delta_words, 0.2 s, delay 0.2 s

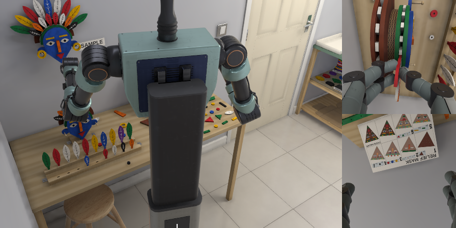R 127 753 1524, -35 60 72, -93 -12 -35, 126, tips 0 -75 146, 12 74 147, -12 74 147. L -506 946 1392, -15 99 2, 52 9 -85, 0, tips 0 7 145, 12 -10 146, -12 -10 146. Base. Camera 1979, 1 58 81, 100 -1 0

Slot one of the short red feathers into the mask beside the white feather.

R right 0i500500500m500500500 L left 1 up 11 near 2 tipaway 0 open 18t500514500i500489500m500489500 B500500500
